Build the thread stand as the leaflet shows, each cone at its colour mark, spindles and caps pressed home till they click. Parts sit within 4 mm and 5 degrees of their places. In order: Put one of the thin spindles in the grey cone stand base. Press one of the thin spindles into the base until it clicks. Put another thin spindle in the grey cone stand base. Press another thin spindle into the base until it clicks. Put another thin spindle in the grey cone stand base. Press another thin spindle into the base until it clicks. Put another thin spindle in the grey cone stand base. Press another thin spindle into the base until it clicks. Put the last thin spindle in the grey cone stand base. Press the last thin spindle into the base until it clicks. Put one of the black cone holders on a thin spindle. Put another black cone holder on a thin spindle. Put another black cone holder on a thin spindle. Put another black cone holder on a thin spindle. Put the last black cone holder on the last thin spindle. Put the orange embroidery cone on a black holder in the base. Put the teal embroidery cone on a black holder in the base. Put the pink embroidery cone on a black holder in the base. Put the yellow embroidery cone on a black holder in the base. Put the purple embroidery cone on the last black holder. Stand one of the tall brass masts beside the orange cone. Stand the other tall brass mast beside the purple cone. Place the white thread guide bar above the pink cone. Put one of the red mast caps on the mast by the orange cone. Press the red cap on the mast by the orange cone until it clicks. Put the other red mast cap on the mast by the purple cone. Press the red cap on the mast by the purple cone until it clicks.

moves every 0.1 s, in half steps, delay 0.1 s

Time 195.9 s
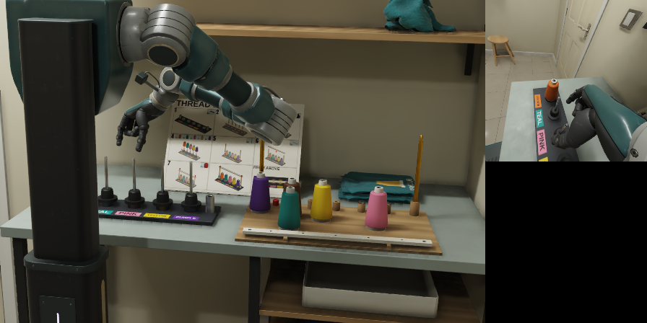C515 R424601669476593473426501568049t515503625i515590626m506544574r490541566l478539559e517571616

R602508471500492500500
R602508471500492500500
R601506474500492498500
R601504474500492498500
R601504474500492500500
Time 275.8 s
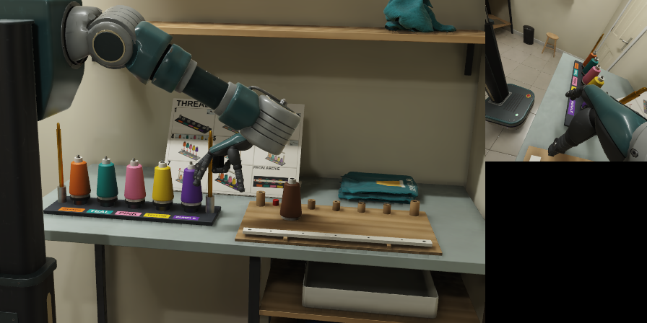C515 R485618634491597476403498526096t515488623i524606624m506607625r490540566l479539559e513563563

hold
hold
hold
hold
hold
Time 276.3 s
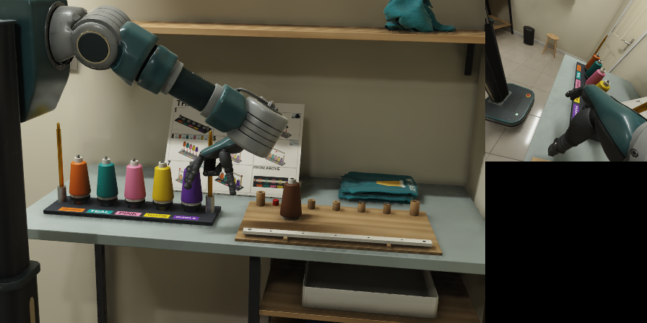C515 R482619632491596475403498526096t515488623i524606624m506607625r490540566l479539559e509563560

hold
hold
hold
hold
hold
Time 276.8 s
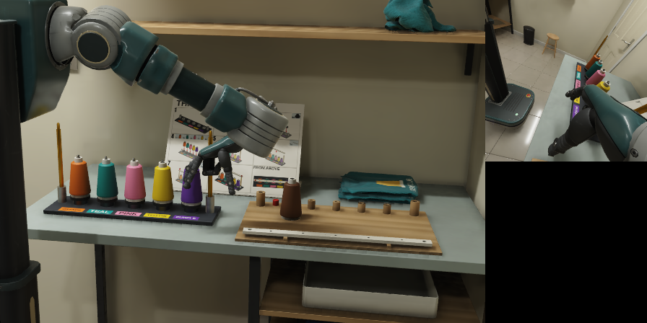C515 R481618631491597475403498526096t515488623i524606624m506607625r490540566l479539559e509563560

hold
Re492516500
Re479534499
Re471544499
Re467544502
Re466546504
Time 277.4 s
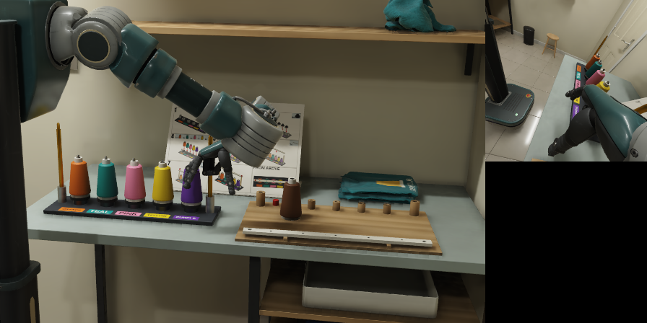C515 R481618631491597476403498526096t515488623i524606624m506607625r490540566l479539559e505569560

Re474534504
hold
R500498498
hold
hold
R500500498t500503501i500499500m500499500
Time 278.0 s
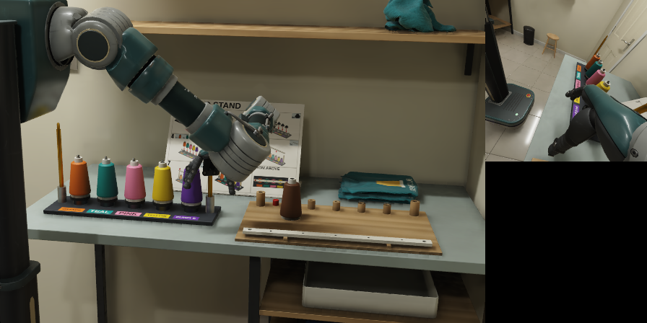C515 R481618631491597475403498526096t515488623i524606624m506607625r490540566l479539559e500576560

R511502495502506500500t500510501i500494501m500493500
R527504493502512500500t500515501i500489501m500488500
R543504492503518497500t500513500i500486500m500488500
R555504491505524497500t500511500i500488500m500488500
R565506488505530497500t500512500i500489500m500488500
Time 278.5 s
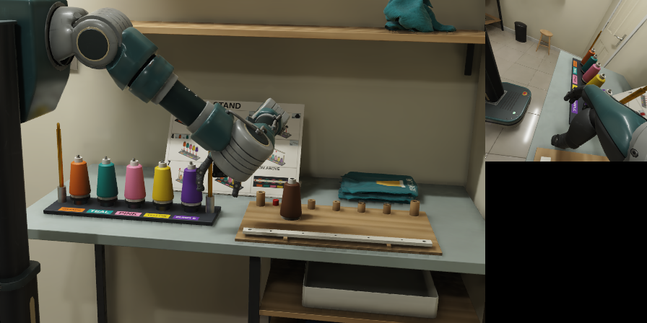C515 R487619630490597477406498533078t515502624i524594626m506596625r490540566l479539559e501575557

R569506487505534497500t500507500i500488500m500488500
R569506489505536497500t500506500i500495500m500489500
R569508487505536495500t500504500i500495500m500495500
R569508487505536495500i500497500m500496500
R569510485505536495500t500499500i500499500m500499500
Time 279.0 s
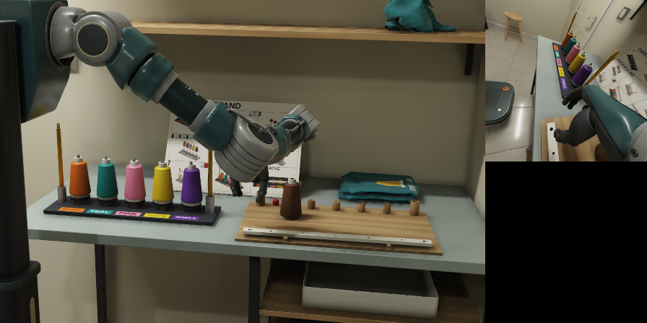C515 R508622628487598487422499563050t515514624i524579625m506579625r490540566l479539559e503572548

R569512485505536495500t500504500i500497500m500496500r500500499l500500499
R569512485504536493500t500501500i500499500m500499500r500500501l500500501
R570514485504536493500t500504500i500498500m500498500r500501500l500500501
R572516485502536493500t499500500i500501500m500501500r500500501
R574516484502536493500
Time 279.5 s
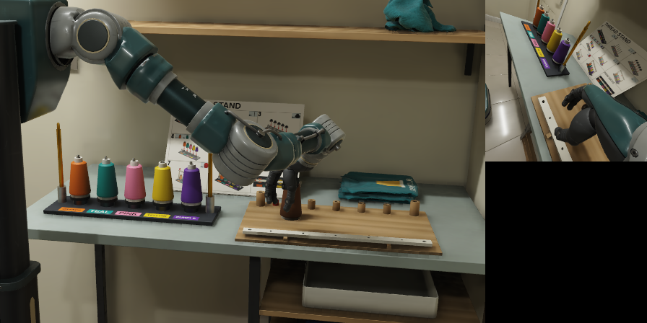C515 R527625624489599495447499585044t515517625i524577625m506576625r490541566l479539560e503572541

R576518484502536491500t500499500
R574518484502536491500
R572518485502536493500
R569520487501536494500
R563520489500534492500
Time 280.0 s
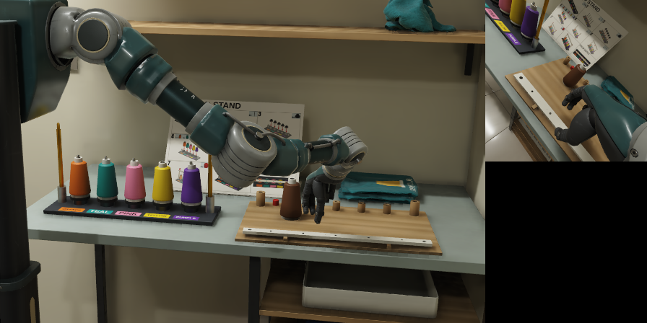C515 R548631620494600499478499598046t515516625i524578625m506577625r490540567l479539560e502572540

R551518490500532492500
R539516493501530494500
R528516495499528494500
R517514496499524494500
R507508496499514496500
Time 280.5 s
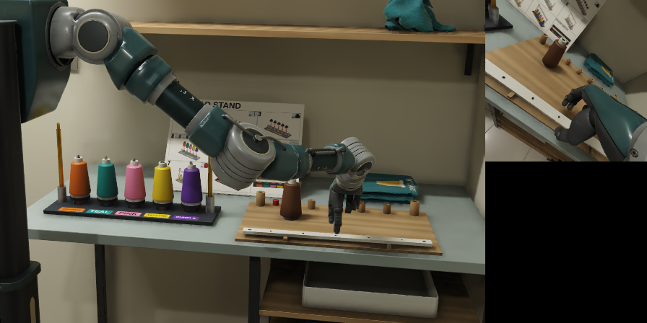C515 R560636619499600500506500600046t515516625i524578625m506577625r490540567l479539560e502573541

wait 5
R496498499
hold
hold
hold
R495510505t500505500i500495500m500495500
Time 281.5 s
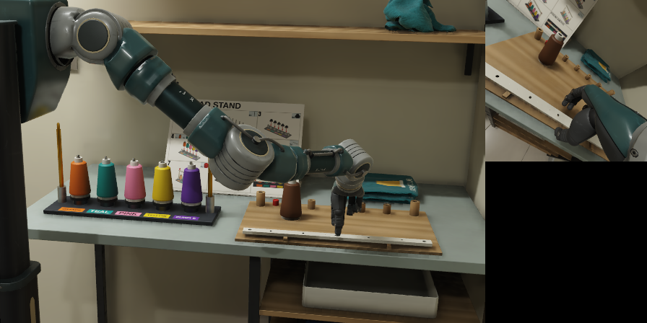C515 R561637619500600500510500600046t515516625i524578625m506577625r490540567l479539560e501574540

R495524512
R494530510500502500500t500505500i500495500m500495500
R497524505t500505500i500495500m500495500
R496514501t500504500i500495500m500495500
Rt500505500i500495500m500495500
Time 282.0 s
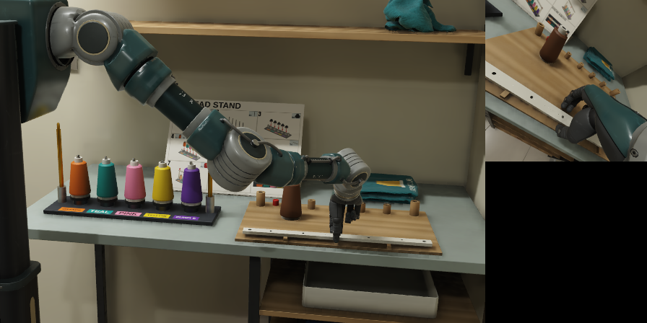C515 R560643621500600500510500599033t515523625i524570625m506570625r490540567l479539560e500576544

R497498497t500505500i500495500m500495500
Rt500505500i500495500m500495500
Rt500505500i500495500m500495500
Rt499500500i500494500m500499500
Rt500506498i500498499m500498499r500500499l500500499
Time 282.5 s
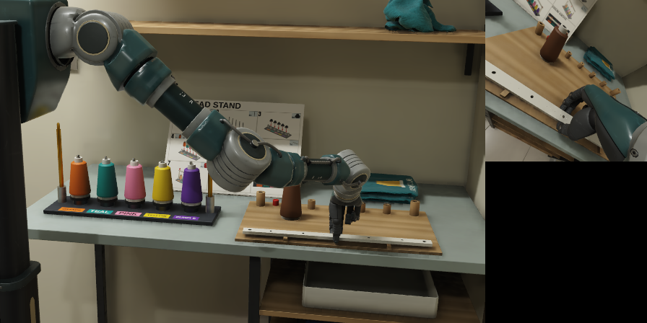C515 R560643621500600500510500599022t515527625i524564626m506564626r490540567l479539560e500576544

Rt501514496i499495498m500495497r500500497l500500498
Rt502522493i498493497m500491496l501500497
Ri498491497r500500497
Ri499490497m499490497r500500497l501501497
R498488499i499490497m499490496r500500497
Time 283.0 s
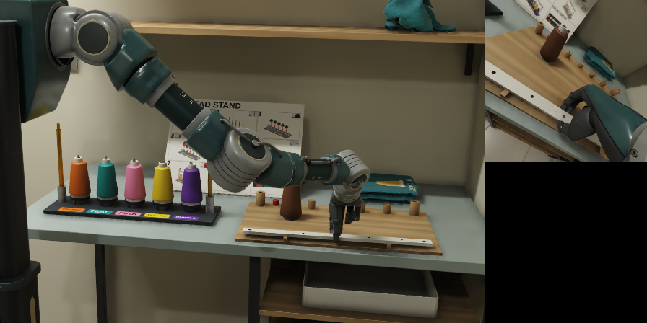C515 R560643621500600500510500599019t515530624i523563625m507564625r490540563l479539557e500576544

R496476499r500500497l500500498
R486468501t502520494r500500497l500500498
R474464504
R453456511r500501497l500501498
R434448518
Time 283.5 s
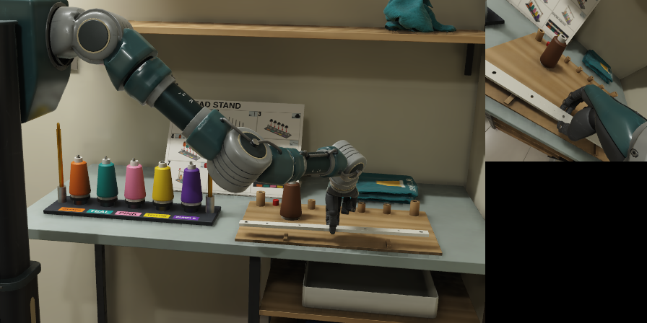C515 R557637622500600500510500599019t515529624i524563625m506563625r490540559l479540553e500575541

R419444524
R410444528r499501499l500501499
R406444529
R404446529500498502500
R402450530r500501499l500501499
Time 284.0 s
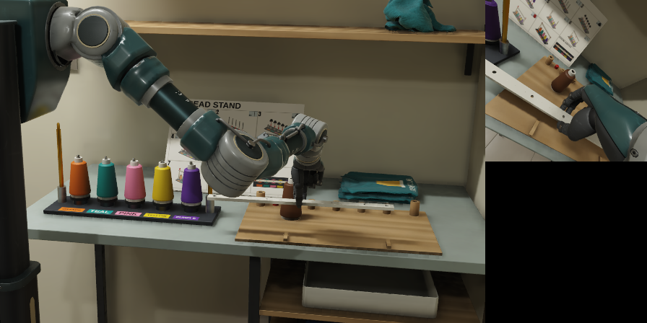C515 R535622629501600500510500599019t515529624i524563625m506563625r490542557l478541552e498574532

R401452532
R401452532
R403450532498500500500
R402450530
R402450530
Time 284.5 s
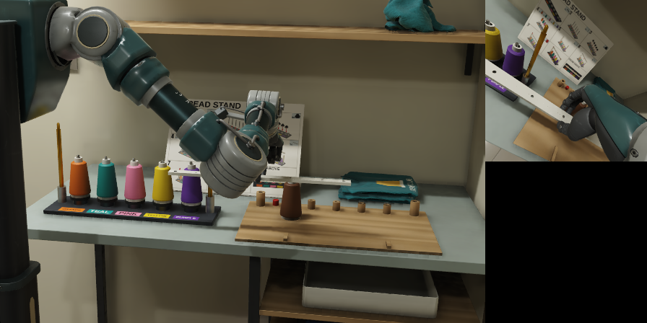C515 R509610638500600500510500600019t515529624i524563625m506563625r490542556l478542551e498575533

R403450532
R403448534500502500500e499512554
R405446533
R403446534
R404448536
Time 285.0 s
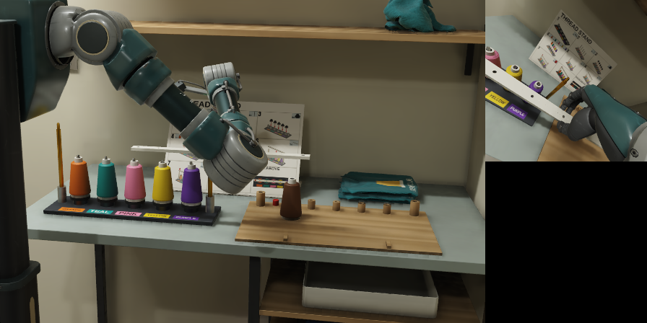C515 R484596647500600500511500599019t515529624i524563625m506563625r490542556l478542551e498578546

R404450538
R404454538
R403460540500502502500e457518601
R399466543
R397472543
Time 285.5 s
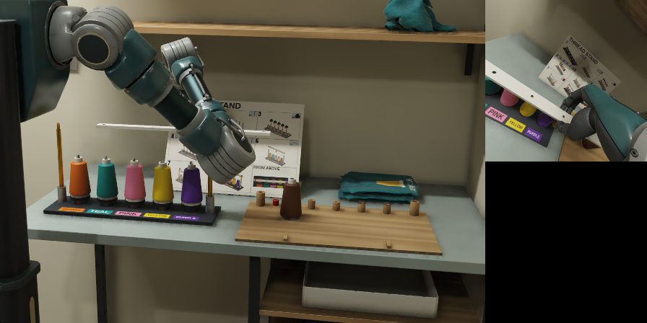C515 R459585658500600500512500599019t515529624i524563625m506563625r490542556l478542551e493581572

R397480543
R400488545
R407494541
R418500536
R440504525
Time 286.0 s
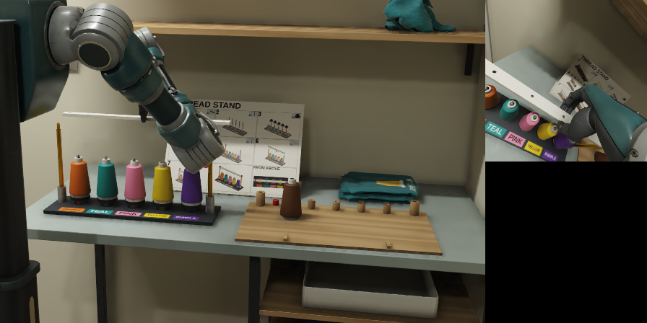C515 R435581670500600500512500599019t515529624i524563625m506563625r490542556l478542551e476582595

R461506516
R481506505
hold
hold
R498498499
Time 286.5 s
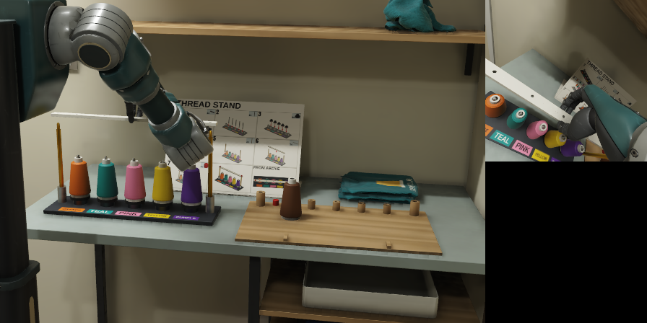C515 R426583674499600500512500599019t515529624i524563625m506563625r490542556l478542551e469583600

hold
R497502497
R499506494500500498500
R498508492
R498508492
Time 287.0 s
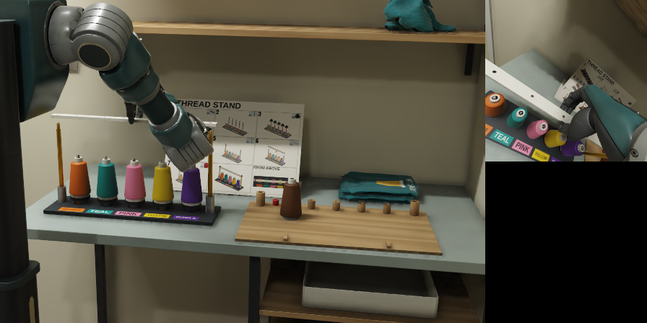C515 R426584673500600500512500599019t515529624i524563625m506563625r490542556l478542551e469583600

R496508493
R497508495500498500500
R497508497
R497506497
R497504497
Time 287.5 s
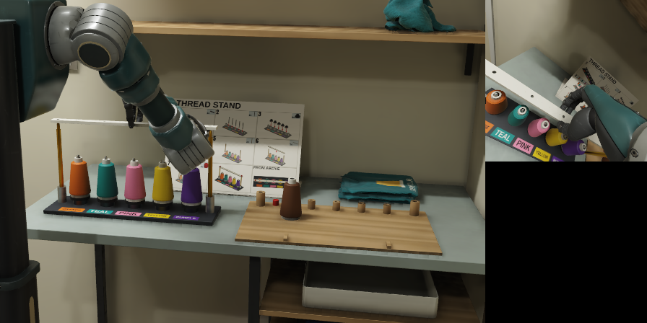C515 R426586672500600500511500599019t515529624i524563625m506563625r490542556l478542551e470584598

R497504497
R498506499
R498508499
R500508498
R500508498
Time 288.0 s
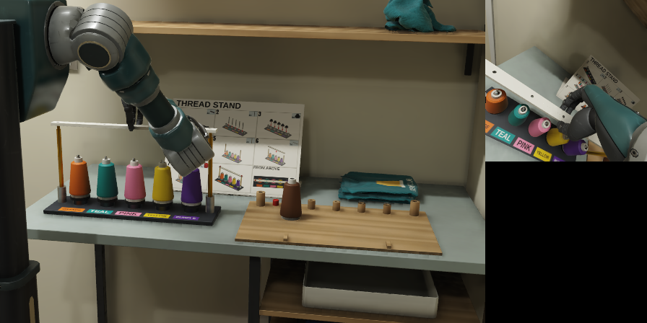C515 R426588672500600500511500599019t515529624i524563625m506563625r490542556l478542551e470585597

R498508499
R498510499
R498510499
R498508499
R498504499
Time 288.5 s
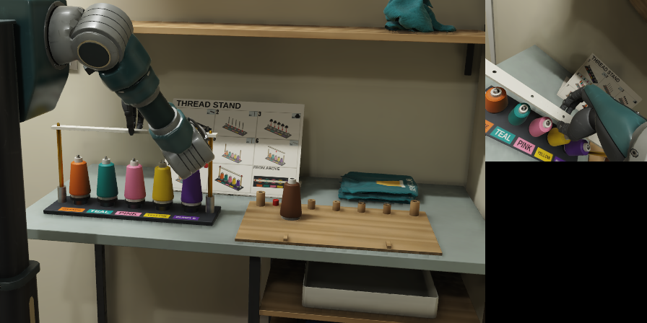C515 R426591672500600500511500599019t515529624i524563625m506563625r490542556l478542551e470586595

hold
hold
R497502497t501510497i499495498m500495498
R497504497t500501500i500499500m500499500
Rt500499500i500501500m500501500
R498500499t500499500i500502500m500502500
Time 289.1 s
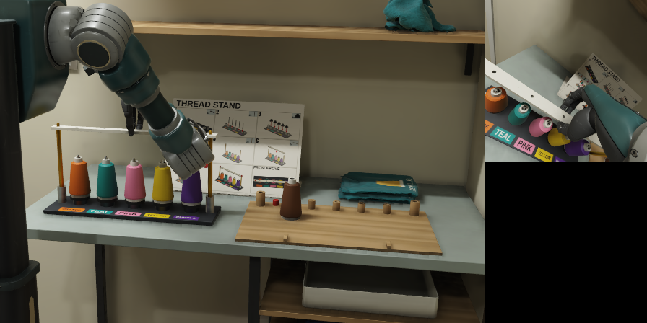C515 R426591672500600500511500599021t515528625i524564625m507563625r490542556l478542551e470586595

R498498499t500499500i500503500m500503500
R498490499t500498500i500503500m500503500
R497478497t500492500i500508500m500508500r500500503l501498502
R498470499t500490500i500511500m500511500r500499504l500499502
R502474500r500497504l500499504
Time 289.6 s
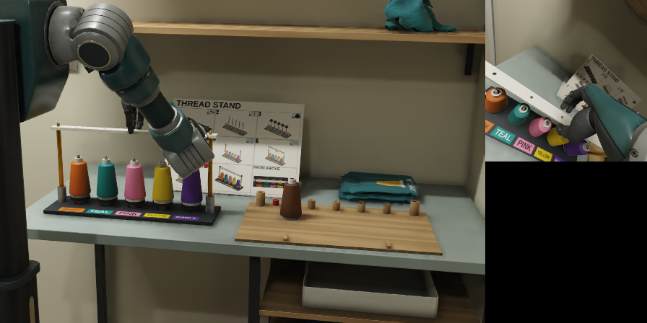C515 R426590672500600500511500599029t515524625i524568625m507568625r490542557l478542551e470585596

R509482504r500499505l500499503
R521486511r500499504l501498504
R533484519r500500504l501498503
R533486519l501499504
R524490515r500500502l500500502
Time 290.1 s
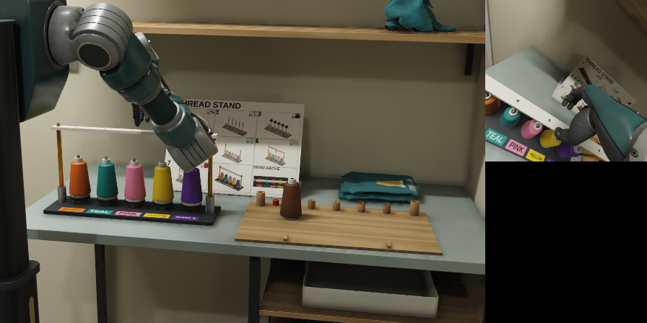C515 R432584675500600500511500599046t515516625i524577625m507577625r490540564l479539557e472583598

R512494507
Rl500500501
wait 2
Rt500499500i500501500m500499500
Rt500493501i498508502m499491497
Rt500483501i495519501m498474480
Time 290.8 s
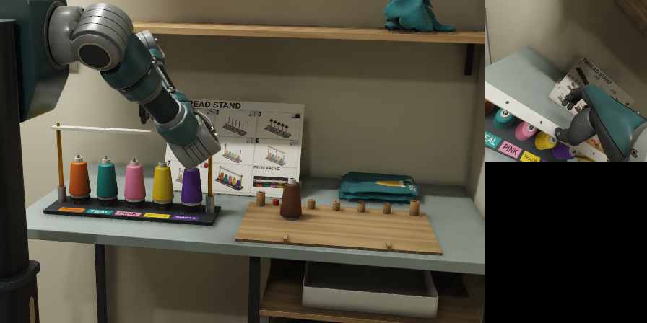C515 R435583677500600500511500599046t515516625i524578625m507577625r490540566l479539560e474581599

Rt500476499i494524499m499468460
Rt500479497i494519496m501480460
Ri496510497m501493472
hold
Ri499501500m500499494
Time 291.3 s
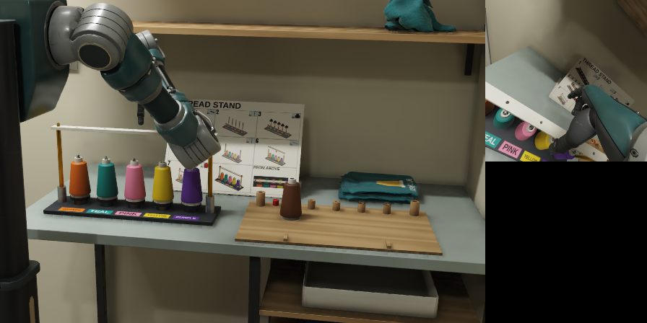C515 R435583677500600500511500599071t515489623i516606624m506544578r490540566l479539560e474581599

hold
hold
hold
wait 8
R515496503t500504501i500499500
R535494510500500502500t500513502i500494502
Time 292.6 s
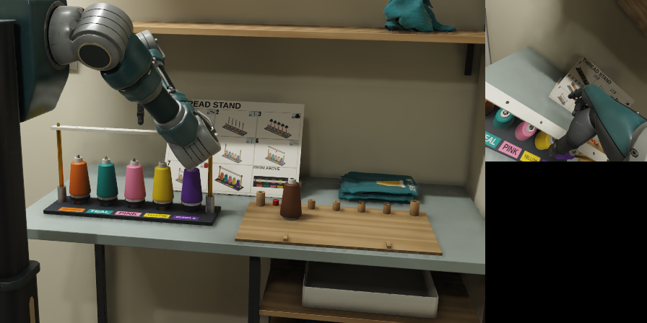C515 R435583677500600500511500599072t515488623i515606624m506544574r490540566l479539560e474581599

R560494520501502504500t500517502i500489502
R577498529501502506500t500514501i500485501
R592504533502502508500t500511500i500488500
R599516534502502508500t500511499i500491499
R599530527t500506500i500489500
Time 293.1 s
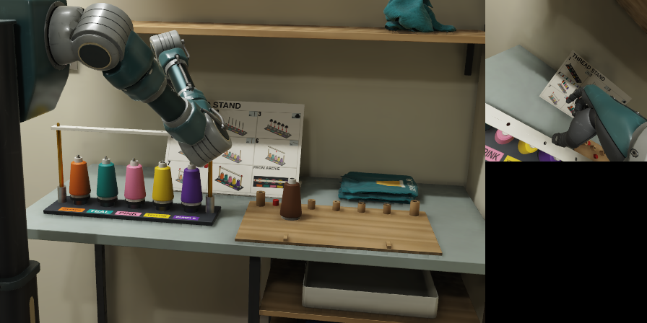C515 R452583683496600500512500599045t515506625i516589626m506544574r490540566l479539560e481579596

R595544520502502501500t500506500i500490500
R591556511502504501500i500495500
R590562505502506500500i500497500
R588564499500508500500t500499500
R587566495500508500500t500506499i500491499m500500499r500501499l500501499
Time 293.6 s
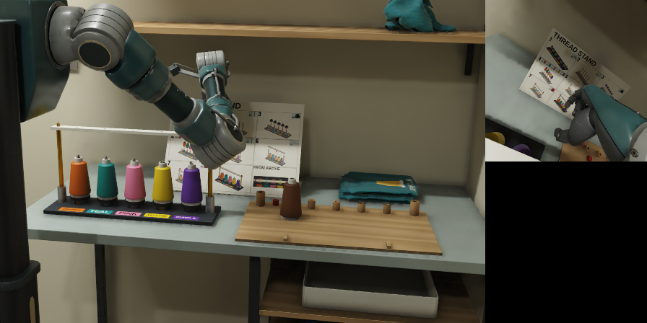C515 R478596688493600501515500599031t515515625i516578625m506544574r490540566l479539560e488578588

R587564495502506500500t500501500i500498500m501500500r500501500
R589562495501504498500i500502500r500500501l501500500
R589562495501504498500m500500501
R585566496501504498500i499502500
R582570497499504496500
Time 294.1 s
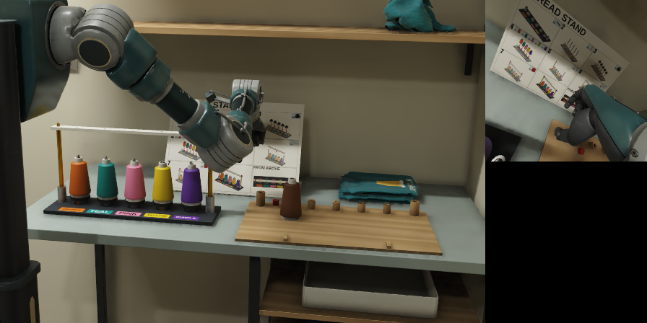C515 R503613687493600501520500598029t515517624i516577625m507543574r490540566l479539560e491578582

R576574498499506494500
R563572497500506492500
R549566498500504492500
R533550498501504494500
R518534498501504496500
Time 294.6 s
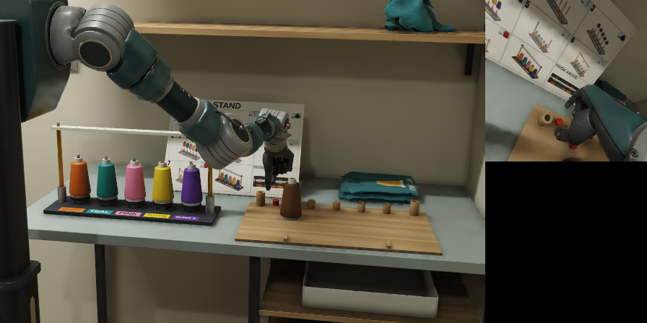C515 R522633687498600500524500597029t515516625i515577625m506543575r490540566l479539560e490577586

R506516499
R500504498500500498500
hold
hold
hold
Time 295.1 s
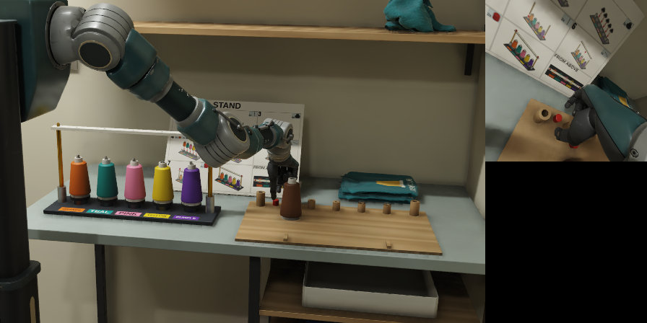C515 R525638687500600500525500597029t515516625i515577625m506543575r490540566l479539560e489577588

R498510500t500503500i500497500
R498522500t500506500i500495500
R498526500i500495500
R500522500t500505500i500495500
R498512499t500504500i500495500
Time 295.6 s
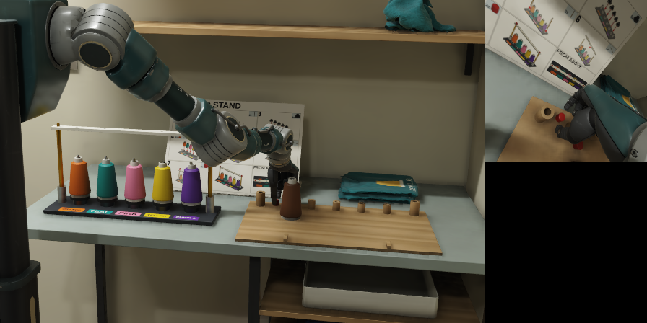C515 R526642687500600500525500597022t515522625i515573625m506543575r490540566l479539560e488577590

Rt500504500i500495500
Rt500505500i500495500
Rt500505500i500495500
Rt500505500i500495500
Rt499505500i500495500
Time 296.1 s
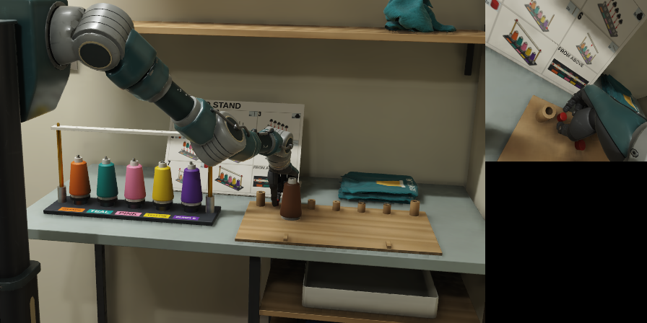C515 R525643687500600500525500597012t515528625i515565626m506543575r490540566l479539560e487577590

Rt500505500i501495500
Rt500505500i501494500
Rt500502499i500498499
Rt500506498i500494498m500500498r500500498l500500499
Rt501509497i501491497m500500497r500500497l500500497
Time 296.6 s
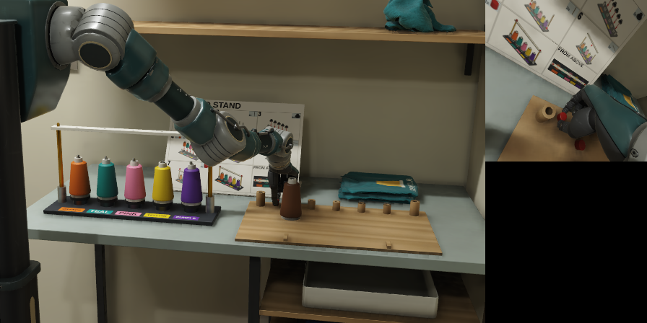C515 R525643687500600500525500597006t515532625i516561626m506544575r490540566l479539560e487577590

Rr500500497
R497494497t501509497m500500497r500500497l501500497
R495478497m500500497r500500497l501501497
R493460498500496500500t501509498m500500497r500500497
R484436502500492500500
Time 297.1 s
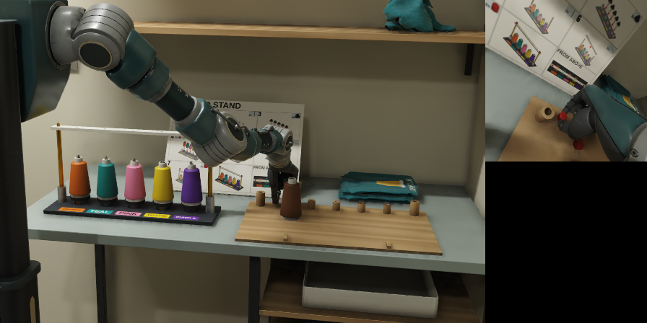C515 R525642687500600500525500597005t515533624i515561625m506544570r490540562l479539556e488577590

R470418503500490500500m500500497r500500497l500500498
R446412505500488500500
R425418506500486500500
R409430506500482500500m500500497r500501498l500501498
R400442504500482500500
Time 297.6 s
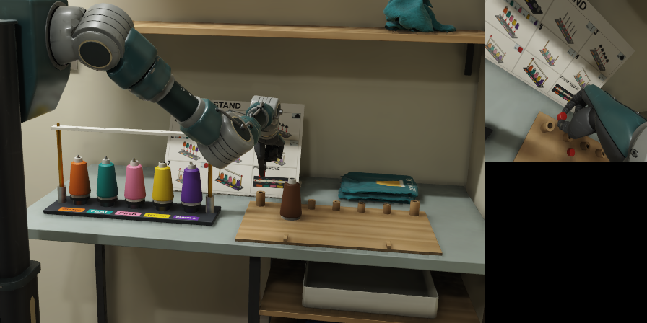C515 R515623689500600500516500599005t515533624i515561625m506544567r490540558l479540553e491576585

R395454501500482500500e496504501
R391462500500482500500m500501498r499501499l500501499
R389466500498482500500
R389466500499484502500
R390464498500486500500r500502499
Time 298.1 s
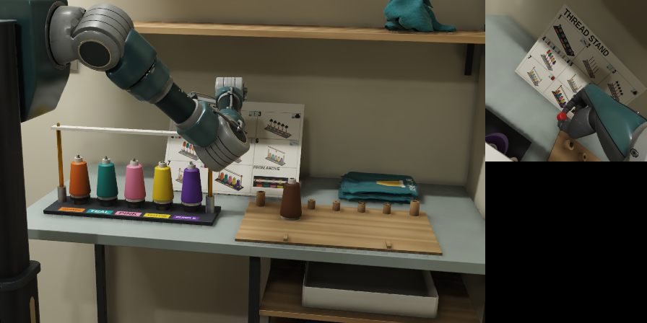C515 R487611690501600500499500600005t515533624i515561625m506545563r490541556l478542551e489578585

R388466496500486500500
R390464496500486500500
R390462496500486502500
R390460496500488500500
R391460493500488500500
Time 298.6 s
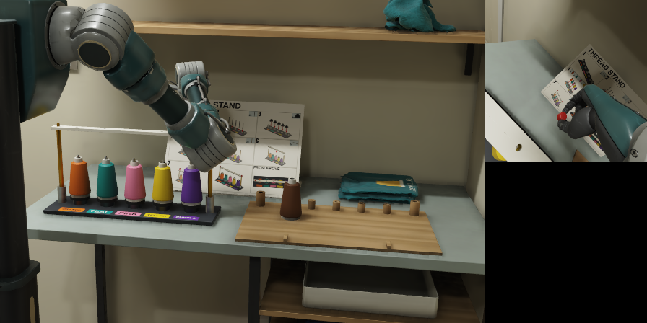C515 R455601690500600500486500599005t515533624i515561625m506545563r490543556l478542551e482580591

R391458491500488500500
R392458489500488500500
R392458487500488500500
R393460485498486500500
R392462481498486500500
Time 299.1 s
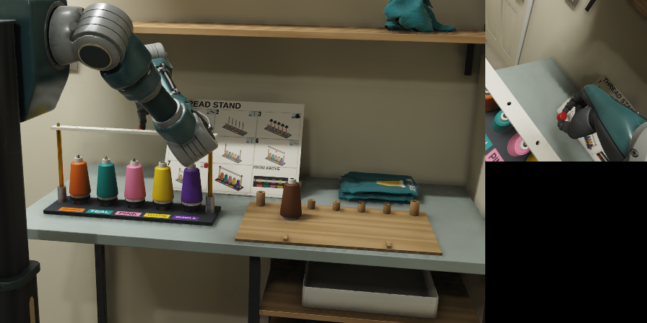C515 R427590688500600500475500597005t515533624i515561625m506545563r490543556l478542551e472581601

R391466481500486500500
R390470479500486500500
R387476476500486500500e455484536
R387480476500484500500e475468541
R389486475500484500500e488454546
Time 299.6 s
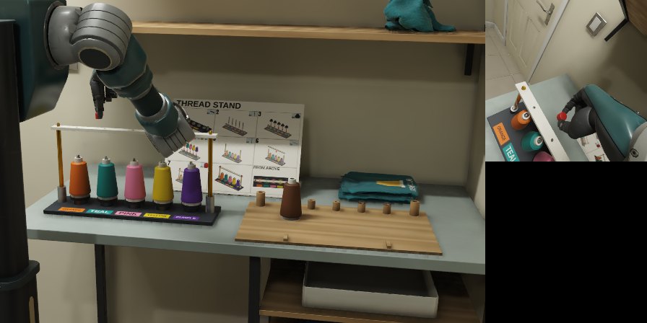C515 R401583684500600500464500593005t515533624i515561625m506545563r490543556l478542551e458578611

R400494477500486502500e483458539
R410500478500488502500e467478526
R432504483500488500500
R454506488500490500500
R478504493500494500500
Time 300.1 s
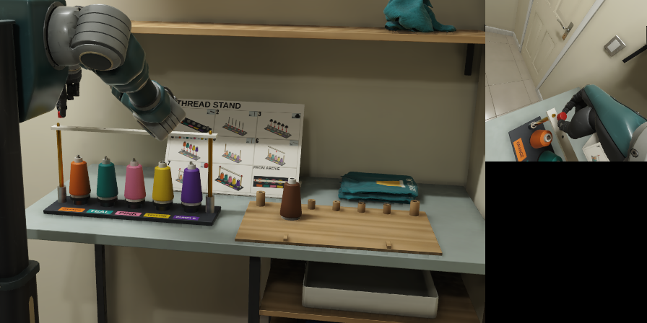C515 R375581678501600500451500587005t515533624i515561625m506545563r490543556l478542551e451570620

R493502496
hold
hold
hold
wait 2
R500500498
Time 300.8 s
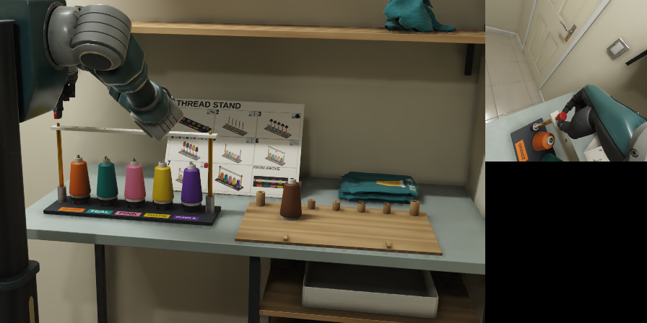C515 R374582678500600500450500586005t515533624i515561625m506545563r490543556l478542551e450571620

hold
R498500499
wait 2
R498502499500500502500
R498506499
R500508500503500503500
